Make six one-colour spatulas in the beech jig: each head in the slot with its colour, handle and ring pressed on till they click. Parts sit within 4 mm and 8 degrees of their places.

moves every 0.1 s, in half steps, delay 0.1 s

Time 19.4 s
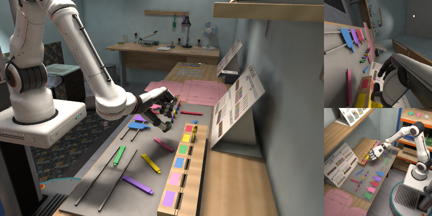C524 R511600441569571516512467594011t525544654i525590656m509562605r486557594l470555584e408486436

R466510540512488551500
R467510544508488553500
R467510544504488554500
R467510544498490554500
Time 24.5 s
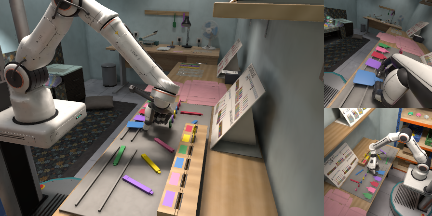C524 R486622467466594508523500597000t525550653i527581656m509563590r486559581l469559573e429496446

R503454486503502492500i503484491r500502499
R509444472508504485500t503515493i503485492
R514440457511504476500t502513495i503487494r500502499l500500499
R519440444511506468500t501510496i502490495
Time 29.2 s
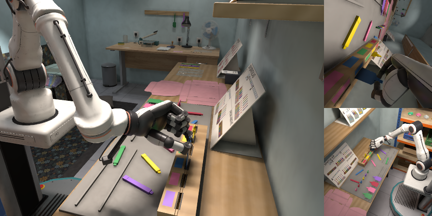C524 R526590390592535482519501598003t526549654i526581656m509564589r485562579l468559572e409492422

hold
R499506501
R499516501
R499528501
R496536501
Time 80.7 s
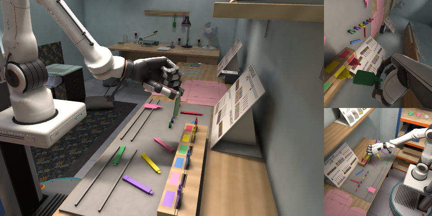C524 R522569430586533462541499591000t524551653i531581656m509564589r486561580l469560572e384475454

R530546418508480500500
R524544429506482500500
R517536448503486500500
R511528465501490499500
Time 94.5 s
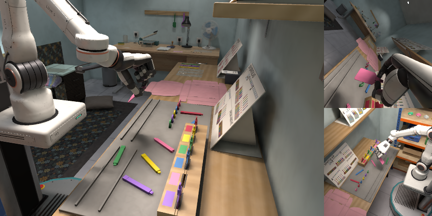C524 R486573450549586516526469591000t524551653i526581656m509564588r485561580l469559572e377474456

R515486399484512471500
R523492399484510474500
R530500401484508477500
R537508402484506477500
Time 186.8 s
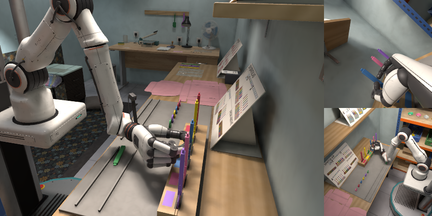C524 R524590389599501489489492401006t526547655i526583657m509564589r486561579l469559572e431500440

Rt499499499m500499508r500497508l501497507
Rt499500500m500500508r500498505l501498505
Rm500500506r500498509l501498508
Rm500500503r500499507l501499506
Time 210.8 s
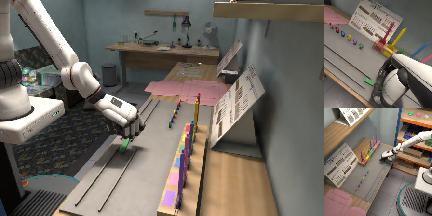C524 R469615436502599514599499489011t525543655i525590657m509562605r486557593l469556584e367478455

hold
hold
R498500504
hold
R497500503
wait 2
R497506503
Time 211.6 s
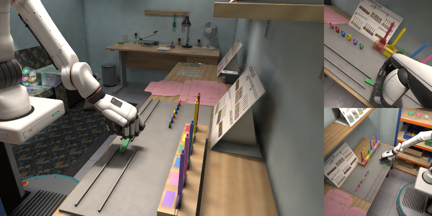C524 R468615436502599514599499489011t525543655i525590657m509562605r486557593l469556584e367478455

R497514503
R497524500
R497532500
R497534500
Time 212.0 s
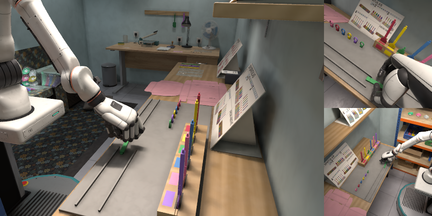C524 R468619436502599514599500489011t525543655i525590657m509562605r486557593l469556584e369479454

R497530503497500500500
R499518501
R498508504
R500502503
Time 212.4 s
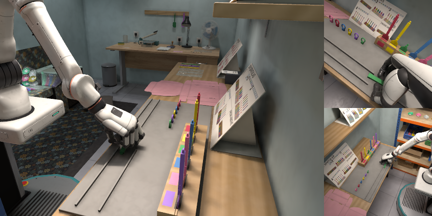C524 R468625435502599513599500489011t525543655i525590657m509562605r486557593l469556584e374481452

hold
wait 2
Rt500505500i501494500
hold
Ri500494500
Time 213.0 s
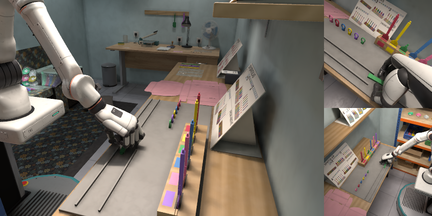C524 R468625436502599513599500489010t525544655i525589657m509562605r486557593l469556584e374481452

Rt499503500i500495500
hold
Rt500498499i500498499
Rt501505497i501493496m500500498r500500498l501500499
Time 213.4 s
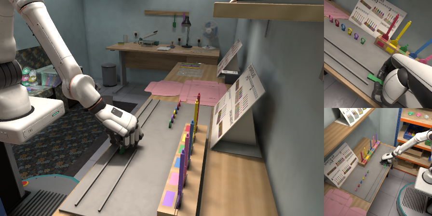C524 R468625436502599513599500489002t524549655i525583658m509562605r486557593l469556584e374481452

Rt502513493i503486492m500499495r500500496l501501496
Rt503519491i504483490r500500496
Rt502517492m500500495r500500496l501501496
Rt502518492i502482490m500500495r500500496l501501497
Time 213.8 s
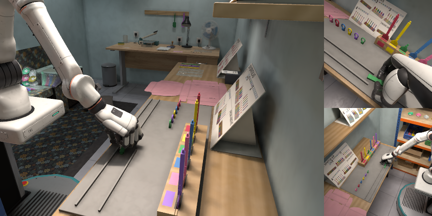C524 R468625436502599513599500489000t525550654i529581656m509561601r486557590l470556581e374481452

Rr500500496l501501497
Rt502518492m500500496r500501496l500501497
Rt503517492m500500496r500501496l500501497
Rt503516492i502483490m500500496r499501496l500501497
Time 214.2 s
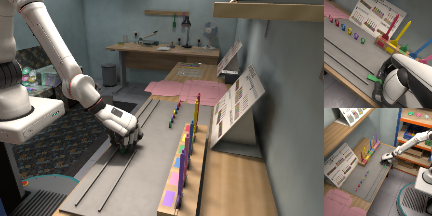C524 R468625436502599513599500489000t524550654i527581657m509561595r486558585l470558577e374481452

Rt503514493i502484491m500501496r499501496l500501497
R497498503i503485492l500501497
R497492503501500499500t503514494m500502498r500502498
R499484501t503513494i503486493m500502498
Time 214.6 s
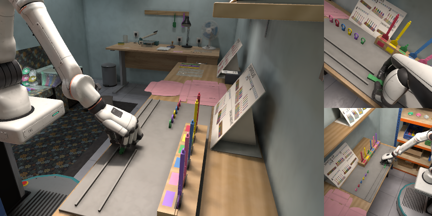C524 R468625436502599513599500489001t524550654i526581657m509562591r486559581l469559573e374481452

R500476500499498499500r500502499
R501466501494496497500
R508458500489494497500i502488493
R518452499477488496500t501512494
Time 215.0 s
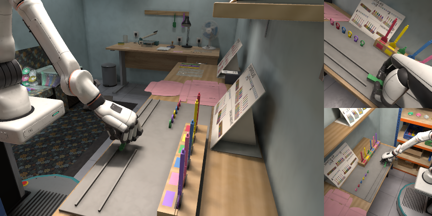C524 R468620435503599512599498490002t525549654i527580657m509564589r486561580l469559572e370479454

R530452497465482497500t501512495
R538458494456478497500i501489494
R543464493452476496500
R544470492449478495500
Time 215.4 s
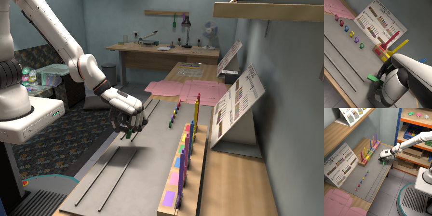C524 R475609433506599488600495504002t525549655i526580657m509564589r486561579l469559572e365477459

R543474490451478497500
R546474490451478497500
R544474489449480495500
R544474489449480493500
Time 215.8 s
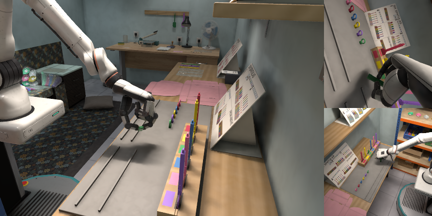C524 R485603428513588454597498522002t525549655i526581657m509564589r486561579l469559572e368478461

R544476486451480488500
R542478486457478483500
R540478484463476478500
R542478480468472475500
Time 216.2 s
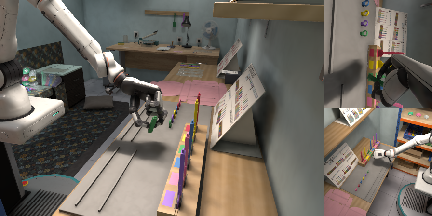C524 R496596423528565429593501537002t525549655i526580657m509564589r486561579l469559572e373480463

R542480477474470472500
R543478476480468472500
R542478474485464473500
R542478472491462473500
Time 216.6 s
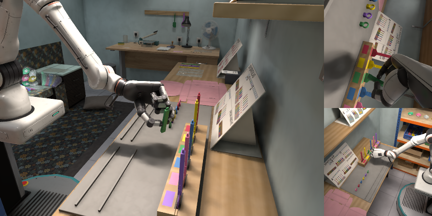C524 R508589418554541427582493557002t525549655i526580657m509564589r486561579l469559572e379482459

R542478469494458476500
R542478466496454479500
R541480465496450481500
R541486465493450484500
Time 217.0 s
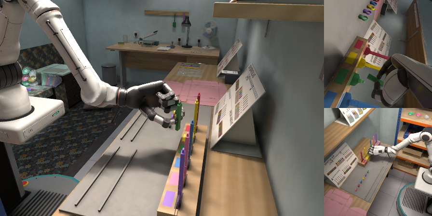C524 R519583414580525446558484580002t525549655i526581657m509564589r486561579l469559572e386488447

R535494470492456486500
R526500475492466488500
R516504482493478493500
R507506490494490497500
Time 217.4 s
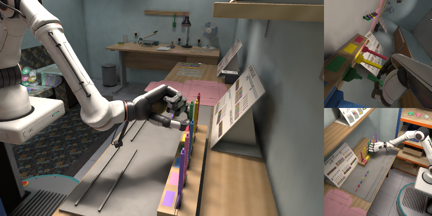C524 R529581409596513476526486596002t525549655i526580657m509564589r486561579l469559572e395500432

R500506497499496499500
R499502501
hold
hold
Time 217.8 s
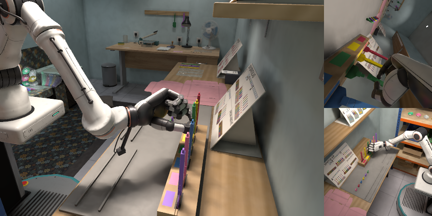C524 R529582408597512479522487597002t525549655i526581657m509564589r486561579l469559572e396502431

hold
R497502500491500503500
R497506500484498507500
R496506501481498509500
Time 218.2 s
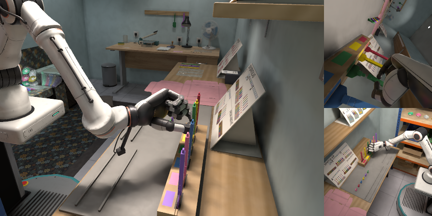C524 R529582408597512479522491597002t525549655i526581657m509564589r486561579l469559572e396502431

R496506501484498509500
R496502501490498507500
R499500501
hold
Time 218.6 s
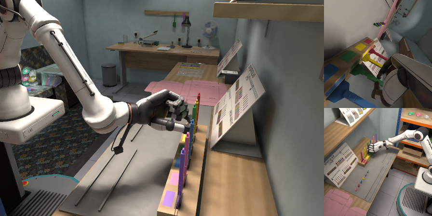C524 R529584407597515479521502598002t525549655i526581657m509564589r486561579l469559572e395500432

hold
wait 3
R498502504
R497504506500502500500
R497508506
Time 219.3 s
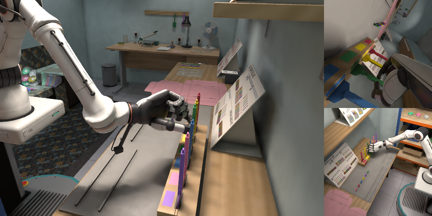C524 R529584408596516478522501598002t525549655i526581657m509564589r486561579l469559572e395500432

R497508503
hold
hold
hold
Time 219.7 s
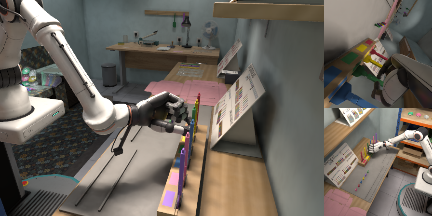C524 R529586408596516478522501598002t525549655i526581657m509564589r486561579l469559572e395500432

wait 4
R498504504
R498508504
R500512503
R499510501
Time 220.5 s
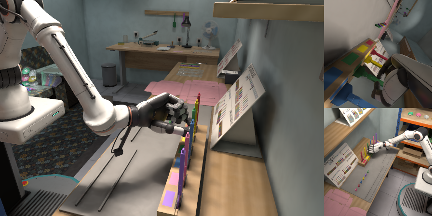C524 R529587408596516478522502598002t525549655i526581657m509564589r486561579l469559572e396501432

R497508503
R497508503
hold
hold
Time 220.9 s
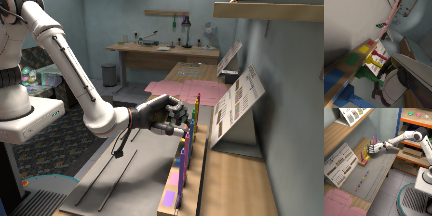C524 R529588408596515478522502598002t524549655i526581657m509564589r486561579l469559572e396502431

hold
R497498503
R497492503t502511495i502490494
R499490501
R499492501499500499500
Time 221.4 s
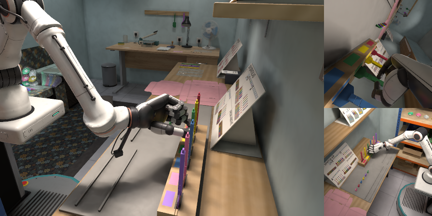C524 R529587408596516478522501598002t525549655i526581657m509564589r486561579l469559572e396501432

hold
Rt502512494i502488494
hold
hold
hold
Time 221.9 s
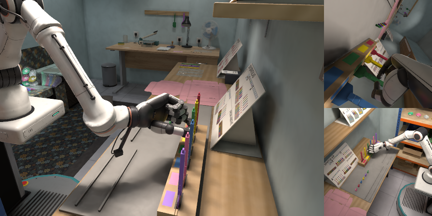C524 R529587408596515478522502598002t525549655i526581657m509564589r486561579l469559572e396501432

hold
hold
hold
hold
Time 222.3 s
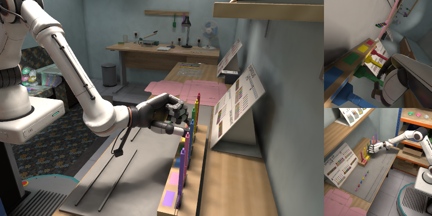C524 R529587408596515478522502598002t525549655i526580657m509564589r486561579l469559572e396501432

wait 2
R500502503499500501500
R501504504
R501504504
hold
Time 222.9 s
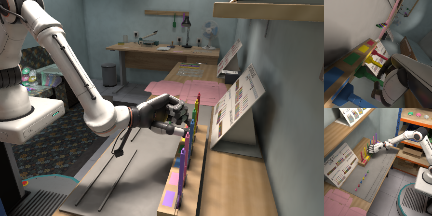C524 R529588408596516478522502598002t525549655i526580657m509564589r486561579l469559572e396501432

R499500501
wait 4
Rt501509496i502491496
Rt500503499i500497499
Rt500499500i500501500
Rt500498500
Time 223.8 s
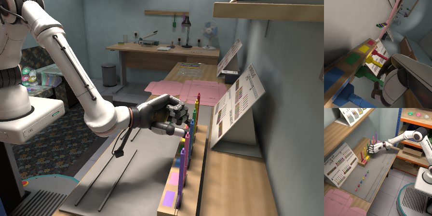C524 R529588408596516478522502598003t525549655i526581657m509564589r486561579l469559572e396501432

Rt500498500i500502500
Rt500498500i500502500
Rt500496500i499504500
Rt500497500i499504500m500499502r500499501l500499501
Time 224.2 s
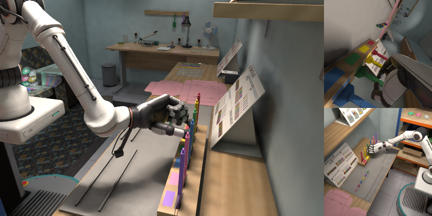C524 R529588408596516478522502598006t525546655i525584657m509564589r486561579l469559572e396501432

Rt499500500i500504499m500499508r500500505l500498505
Ri500502499m500497511r500498505
Rm500498511r500496506l501498508
Rm499500508r500498508l501499505
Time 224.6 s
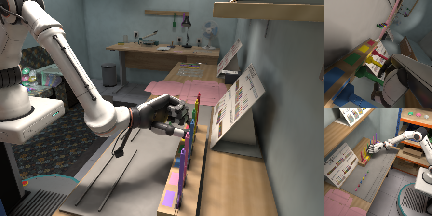C524 R529588408596516478522502598008t524545655i525588657m509562598r486559584l469557577e396501431

Rm499500503l500501504
Rm500501503r500501505l500500502
Rr500500503l500500502
Rl501498503
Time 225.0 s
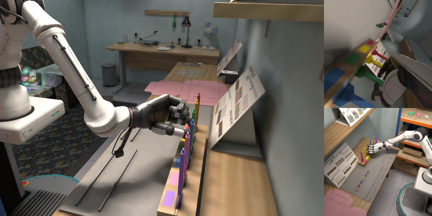C524 R529588408596516478522502598008t524546655i525588657m509562604r486558593l469557582e396501432

R496498504t500501500i500499500l501499502
R491496505
R484494507
R477492508501500501500
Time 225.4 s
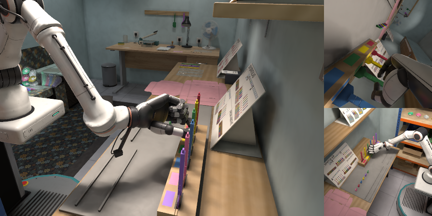C524 R528588408596516478522502598007t524546655i525588657m509562605r486557594l470556584e396501432

R471490516504502507500
R469490529508506512500
R473490547518510519500
R477494560525516526500
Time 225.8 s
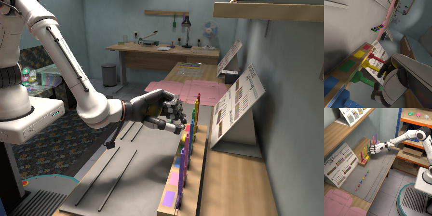C524 R522586412594523476525499597007t524546655i525588657m509562605r486557594l470556584e391496435

R483498573529520531500
R490502578531522534500
R497506579534524534500
R500506579534526534500
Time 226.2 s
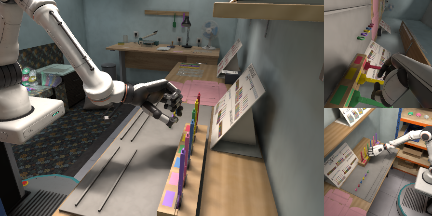C524 R519588429579554471544483588007t524547655i525588657m509562605r486557594l470556584e384486448

R503508582533528532500
R503508579532530531500
R503510579530532526500
R503510582529534525500
